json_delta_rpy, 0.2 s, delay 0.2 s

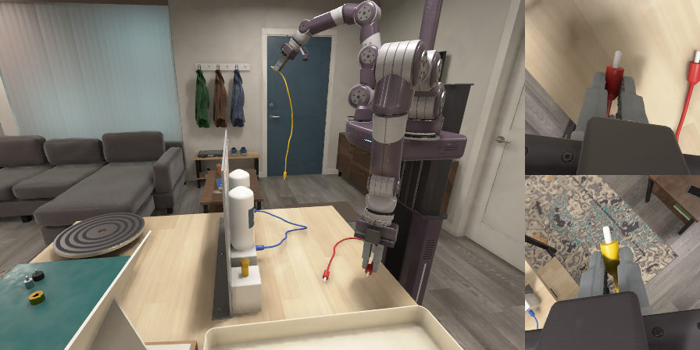R 397 -463 632, 56 -35 -75, -53 -85 0, 15. L 283 406 89, 8 12 -99, 74 -67 -2, 15. Base. Camera 632 938 540, -10 -94 -33, -99 11 -1

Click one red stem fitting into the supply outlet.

{"right": {"position": {"x": 0.6, "y": -0.5, "z": -0.3}, "grip": 0.00}, "left": {"position": {"x": 42.0, "y": 0.3, "z": 0.7}, "rotation": {"roll": 1.3, "pitch": 0.5, "yaw": -12.3}, "grip": 0.00}}
